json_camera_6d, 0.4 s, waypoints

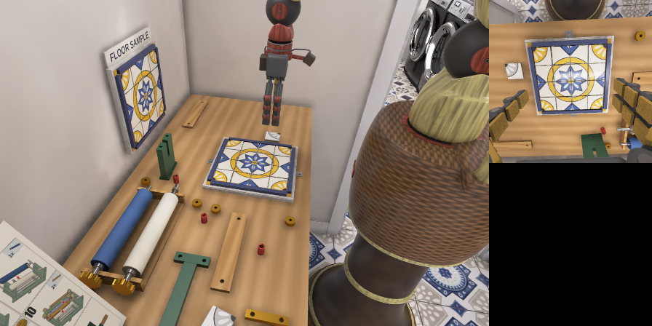R 84 -147 888, -2 79 62, -18 60 -78, 132. Base. Camera 646, 3 -79 -62
{"arm": {"position": [0.084, -0.147, 0.888], "rotation": [0.983, 0.133, -0.129, -0.184, 0.604, -0.775], "gripper": 0.132}, "base": [0.000, 0.000, 0.000]}

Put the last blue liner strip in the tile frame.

{"done": true}
